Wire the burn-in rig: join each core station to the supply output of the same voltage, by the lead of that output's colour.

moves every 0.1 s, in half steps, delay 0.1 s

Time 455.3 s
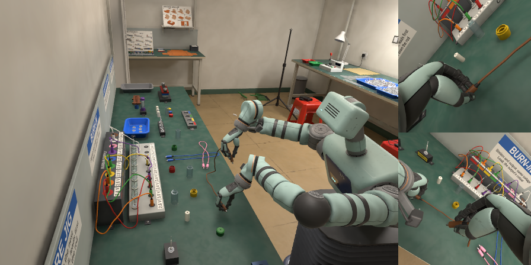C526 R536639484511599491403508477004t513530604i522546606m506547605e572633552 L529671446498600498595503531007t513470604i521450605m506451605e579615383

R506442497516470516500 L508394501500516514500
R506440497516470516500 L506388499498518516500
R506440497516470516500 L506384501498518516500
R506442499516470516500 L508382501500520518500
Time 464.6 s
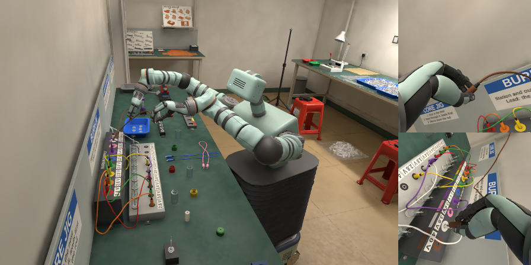C526 R417631546457590500493496400004t513530605i521547606m506547605e478609624 L459599471422561489548571551007t512470604i520451605m505451605e555608436

R421542506 L443500501504492529500
R435540506498500500500 L443498501504494529500e456528529
R459536503 L447498501504494529500e458528531
R480530499 L453498502505494527500e462526531
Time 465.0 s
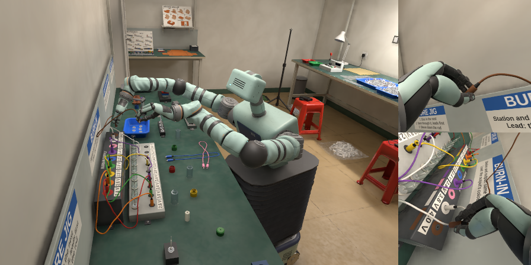C526 R400642548460591499493495400004t513530605i521547606m506547605e473616616 L445599471411544486530577556007t512470604i520451605m505451605e545614443

R496520499 L468496500504496519500
R504510499t501514495m499494497 L484496500502498512500
L496498499
hold
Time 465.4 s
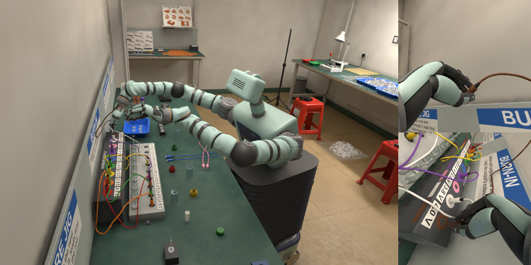C526 R398646548459591498493495400004t512530605i521546606m505547605e473617616 L438599471407533485519579559007t512470604i520451605m505451605e541616446

Li498509497
hold
hold
hold
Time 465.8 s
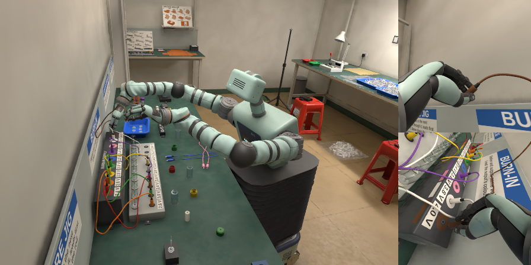C526 R398647548459591498493495400004t512530604i521546606m505547605e473617616 L438599471407533485519579559007t512470604i520451605m505451605e541617446

R504496499 L504494499
L504494497
hold
R504496499
